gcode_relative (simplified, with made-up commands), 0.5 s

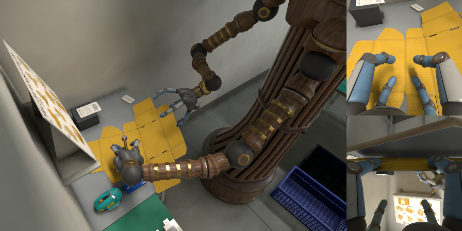R 627 80 944, 85 15 -51, 23 76 61, 160, tips 0 -90 179, 91 -1 179, 0 90 179, -90 0 179. L 835 241 843, 13 -76 -64, -62 -57 55, 70, tips 0 45 179, 44 0 179, 0 -45 179, -43 1 178. Base. Camera 751 856 1808, -14 -65 -75, -99 14 6

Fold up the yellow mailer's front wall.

T1 G91 G1 X84.5 Y15.5 Z73.4 A-1.7 B10.3 C-0.2 S159.8
T2 G91 G1 X0.0 Y0.0 Z0.0 A0.0 B0.0 C0.0 S81.1
T2 M100 (ring) -2.1 -0.8 0.4
